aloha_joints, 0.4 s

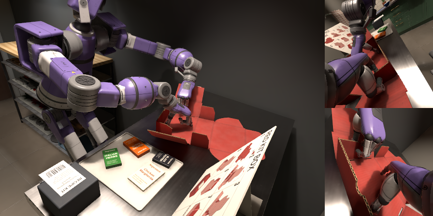R joints 102 23 -95 88 60 -47 33, 555 43 12, 1 1 -100, 73 68 1, 74, tips 15 -15 122, 15 105 124, 6 44 74, -10 40 66. L joints 85 49 -65 89 100 -67 -49, 511 157 36, -1 0 -100, -17 99 0, 0, tips 19 -33 106, 20 -51 106, 6 -46 63, -9 -42 57. Torso joints 454. Base. Camera 818 -703 558, -37 78 -50, 89 46 5
[1.489, 0.850, -1.137, 1.552, 1.742, -1.175, -0.859, 0.00, 0.019, -0.033, 0.106, 0.020, -0.051, 0.106, 0.006, -0.046, 0.063, -0.009, -0.042, 0.057, 1.779, 0.400, -1.659, 1.537, 1.048, -0.818, 0.575, 0.77, 0.015, -0.015, 0.122, 0.015, 0.105, 0.124, 0.006, 0.044, 0.074, -0.010, 0.040, 0.066, 0.454, 0.000, 0.000, 0.000]

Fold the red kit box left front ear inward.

[1.488, 0.847, -1.138, 1.545, 1.742, -1.176, -0.864, 0.15, 0.017, -0.024, 0.106, 0.018, -0.063, 0.107, 0.006, -0.043, 0.074, -0.010, -0.040, 0.063, 1.758, 0.397, -1.672, 1.523, 1.036, -0.803, 0.569, 0.62, 0.015, -0.008, 0.123, 0.018, 0.092, 0.127, 0.006, 0.044, 0.074, -0.010, 0.041, 0.066, 0.454, 0.000, 0.000, 0.000]
